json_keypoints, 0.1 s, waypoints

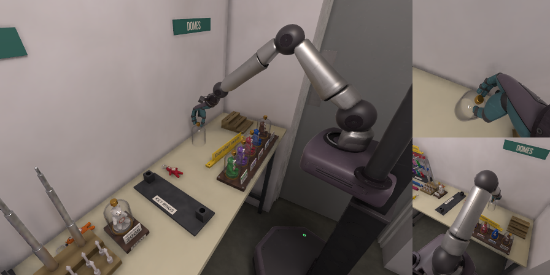R 694 176 979, -1 14 -99, 100 8 0, 30, tips 15 24 125, 23 69 126, 6 69 126, -10 40 66, -22 39 60. Base. Camera -43 797 1499, 62 -57 -54, -68 -73 0
{"arm": {"points": [695.6, 159.9, 1098.2, 669.2, 174.1, 979.4, 719.0, 178.2, 979.3], "thumb": [15.1, 24.2, 124.7], "index": [23.4, 69.3, 125.8], "middle": [6.0, 69.0, 125.7], "ring": [-10.0, 40.3, 66.2], "little": [-21.7, 39.1, 60.0]}, "base": [0.0, 0.0, 0.000]}

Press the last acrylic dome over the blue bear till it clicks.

{"arm": {"points": [695.2, 160.0, 1097.7, 669.6, 174.1, 978.7, 718.8, 178.3, 978.8], "thumb": [15.3, 24.2, 124.8], "index": [23.4, 67.8, 125.1], "middle": [6.0, 68.5, 125.0], "ring": [-10.0, 40.3, 65.4], "little": [-21.0, 39.1, 59.9]}, "base": [-0.1, 0.3, 0.000]}
